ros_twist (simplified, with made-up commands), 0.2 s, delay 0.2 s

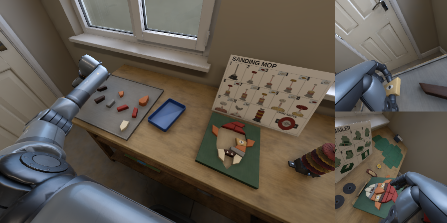R 489 -586 1181, -12 21 -97, -13 -97 -19, 96, tips 17 -13 122, 29 106 123, 6 107 125, -18 107 121. L 512 700 833, 0 1 -100, 29 -96 0, 14, tips 17 -25 108, 26 -66 109, 6 -45 63, -14 -42 56. Base. Head 22 48. Camera 124 30 1342, 62 25 -74, 37 -93 0

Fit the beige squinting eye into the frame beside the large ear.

right_twist: {linear: {x: 0.000, y: 0.000, z: 0.000}, angular: {x: 0.00, y: 0.00, z: 0.00}}
right_gripper: {position: 0.096}
right_thumb: {thumb_x: 0.000, thumb_y: 0.000, thumb_z: 0.000}
right_index: {index_x: 0.000, index_y: 0.000, index_z: 0.000}
right_middle: {middle_x: 0.000, middle_y: 0.000, middle_z: 0.000}
right_ring: {ring_x: 0.000, ring_y: 0.000, ring_z: 0.000}
left_twist: {linear: {x: 0.014, y: -0.263, z: 0.027}, angular: {x: 0.01, y: 0.02, z: -0.69}}
left_gripper: {position: 0.000}
left_thumb: {thumb_x: 0.000, thumb_y: 0.000, thumb_z: 0.000}
left_index: {index_x: 0.000, index_y: 0.000, index_z: 0.000}
left_middle: {middle_x: 0.000, middle_y: 0.000, middle_z: 0.000}
left_ring: {ring_x: 0.000, ring_y: 0.000, ring_z: 0.000}
cmd_vel: {linear: {x: 0.000, y: 0.000}, angular: {z: 0.00}}
head: {pan: 0.00, tilt: 0.00}
